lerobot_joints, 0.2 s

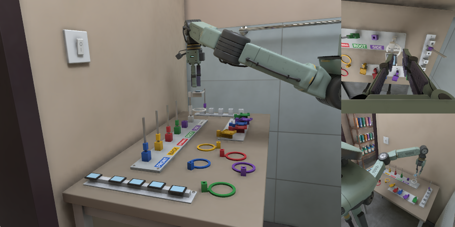R joints -22 114 82 73 68 104 -62, 765 -173 193, -1 0 -100, 12 -99 0, 22. Torso joints 610. Base. Camera 364 935 324, 42 -88 -22, -90 -42 -5
{"j1.pos": -22.1, "j2.pos": 114.1, "j3.pos": 82.1, "j4.pos": 72.8, "j5.pos": 68.4, "j6.pos": 104.4, "j7.pos": -62.3, "grip.pos": 18, "t1.pos": 609.7, "forward.pos": 0.0, "left.pos": 0.0, "turn_left.pos": 0.0}

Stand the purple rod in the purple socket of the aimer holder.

{"j1.pos": -14.8, "j2.pos": 114.3, "j3.pos": 84.0, "j4.pos": 68.4, "j5.pos": 69.0, "j6.pos": 103.9, "j7.pos": -65.6, "grip.pos": 18, "t1.pos": 609.6, "forward.pos": 0.0, "left.pos": -0.1, "turn_left.pos": 0.0}
